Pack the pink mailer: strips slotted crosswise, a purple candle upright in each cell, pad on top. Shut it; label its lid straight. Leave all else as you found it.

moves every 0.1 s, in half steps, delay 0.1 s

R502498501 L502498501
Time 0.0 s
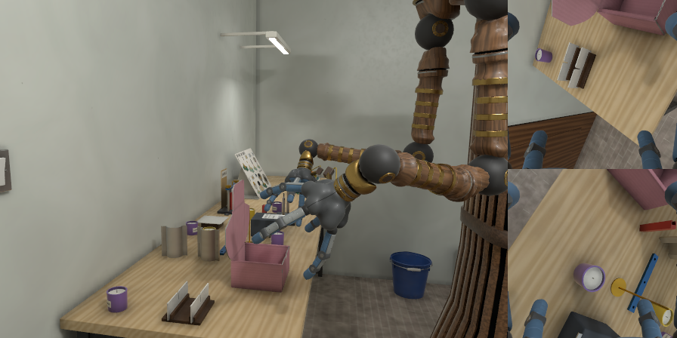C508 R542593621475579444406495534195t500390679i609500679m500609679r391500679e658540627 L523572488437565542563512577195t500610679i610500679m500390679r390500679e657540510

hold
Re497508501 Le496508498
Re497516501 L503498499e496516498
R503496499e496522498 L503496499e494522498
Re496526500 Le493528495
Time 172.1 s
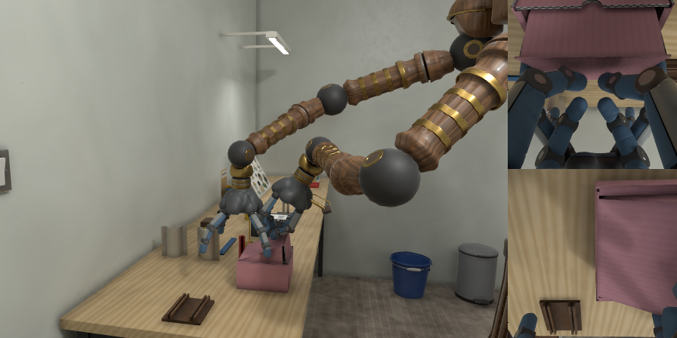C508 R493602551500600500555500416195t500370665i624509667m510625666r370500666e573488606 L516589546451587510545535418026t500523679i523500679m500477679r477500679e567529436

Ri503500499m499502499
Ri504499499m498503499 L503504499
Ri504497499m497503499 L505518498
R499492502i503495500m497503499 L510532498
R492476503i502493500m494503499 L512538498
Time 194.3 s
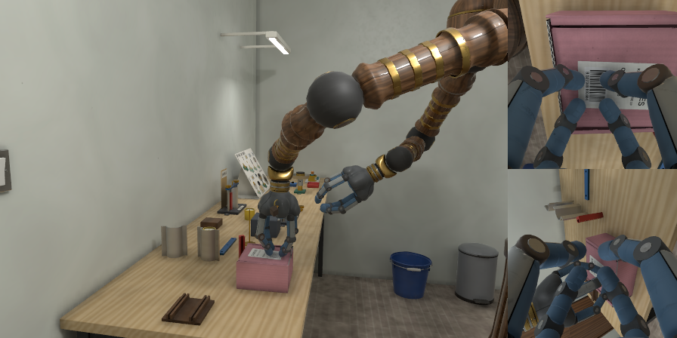C508 R561575581418555517524560423035t500472679i527500678m500527679r473500678e673526657 L521600545497600500417497444044t500532679i531500679m500469679r469500679e542492449

Rt500483500i518500501m500518501r482500501 L517440459504500512500t500513500i514500500m500486500r486500500
Ri512500500m500513500 L525440435504500521500t500506500
Ri507500500 L533440416504500526500
L538442410506500528500m500499500
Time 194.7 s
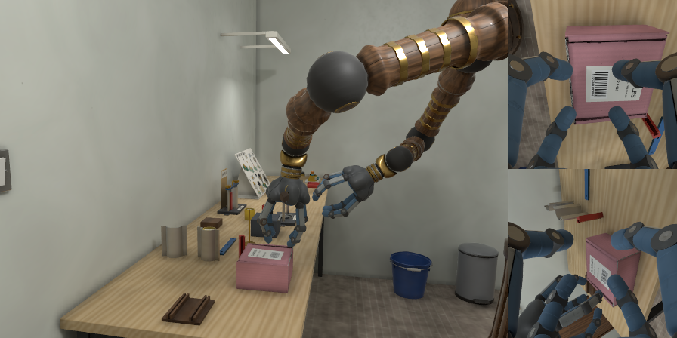C508 R561575581418555517524560423068t500456679i543500679m500543679r457500679e673526657 L524589535484599503418489444069t500545679i544500679m500456679r456500679e541486438

L538444410506500528500
L533448414506500528500
L530452422504500526500
L525462439502500520500e516478446
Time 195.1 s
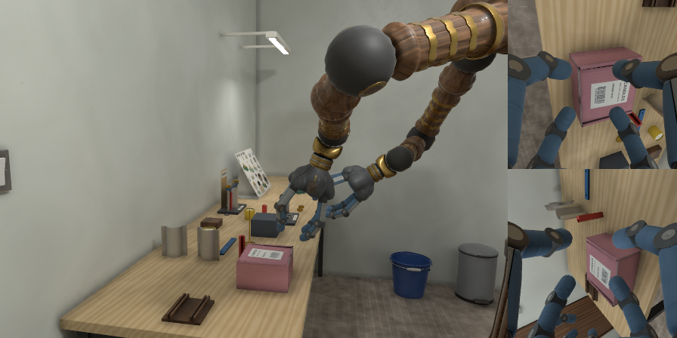C508 R561575581418555517524560423070t500455679i545500679m500545679r455500679e673526657 L532575515461592508423472443070t500545679i545500679m500455679r455500679e546478411

L517476459501500513500e509482467
L508488482
L502496494
hold
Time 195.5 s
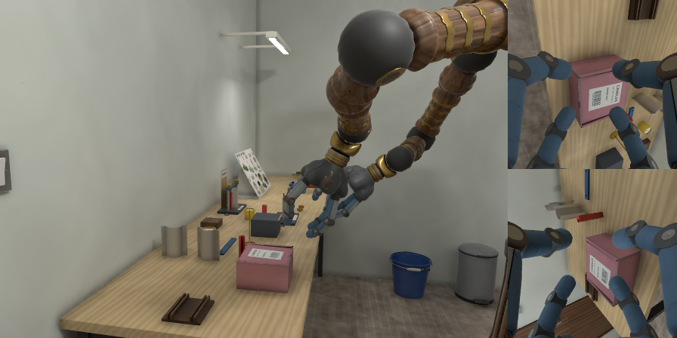C508 R561575581418555517524560423070t500455679i545500679m500545679r455500679e673526657 L534572510456589509424468443070t500545679i545500679m500455679r455500679e548476407

hold
hold
hold
R503498499
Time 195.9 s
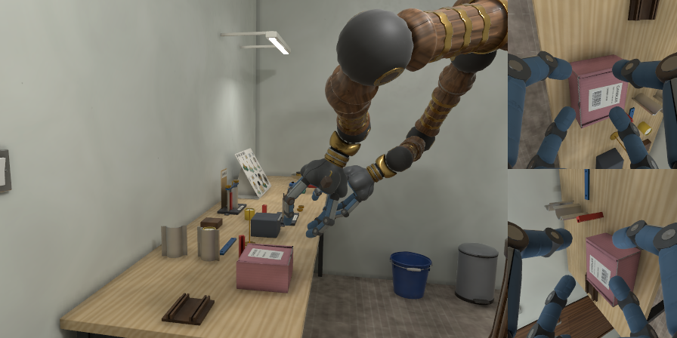C508 R561575581418555517524560423070t500455679i545500679m500545679r455500679e673526657 L534572510456589508425468443070t500545679i545500679m500455679r455500679e548476407

hold
hold
hold
hold
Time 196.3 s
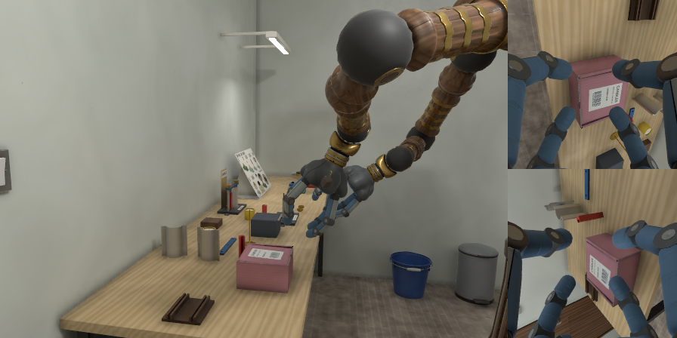C508 R561575581418555517524560423070t500455679i545500679m500545679r455500679e673526657 L534572510456589508425468443070t500545679i545500679m500455679r455500679e548476407

done
